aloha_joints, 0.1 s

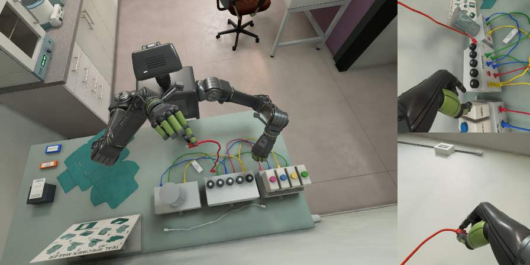R joints 108 6 -49 102 17 -72 59, 444 106 755, 83 49 -26, 23 12 97, 3, tips 13 31 125, 17 52 126, 7 45 62, -10 43 56, -22 42 51. L joints 8 58 30 119 85 -97 -44, 385 400 283, 28 20 -94, -53 85 2, 14, tips 15 -26 125, 15 -68 126, 6 -43 74, -10 -40 66, -21 -39 60. Torso joints 461. Base. Camera 623 130 1175, -42 -1 -91, 14 99 -7
[0.140, 1.020, 0.526, 2.083, 1.487, -1.695, -0.766, 0.15, 0.015, -0.026, 0.125, 0.015, -0.068, 0.126, 0.006, -0.043, 0.074, -0.010, -0.040, 0.066, -0.021, -0.039, 0.060, 1.883, 0.103, -0.848, 1.783, 0.300, -1.265, 1.035, 0.03, 0.013, 0.031, 0.125, 0.017, 0.052, 0.126, 0.007, 0.045, 0.062, -0.010, 0.043, 0.056, -0.022, 0.042, 0.051, 0.461, 0.000, 0.000, 0.000]

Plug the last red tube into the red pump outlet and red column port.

[0.123, 1.010, 0.560, 2.093, 1.493, -1.709, -0.772, 0.14, 0.015, -0.027, 0.125, 0.015, -0.067, 0.126, 0.006, -0.044, 0.074, -0.010, -0.040, 0.065, -0.021, -0.039, 0.060, 1.895, 0.094, -0.847, 1.790, 0.299, -1.282, 1.038, 0.00, 0.019, 0.059, 0.114, 0.022, 0.023, 0.111, 0.007, 0.045, 0.063, -0.010, 0.044, 0.055, -0.022, 0.042, 0.051, 0.461, -0.020, 0.009, 0.000]
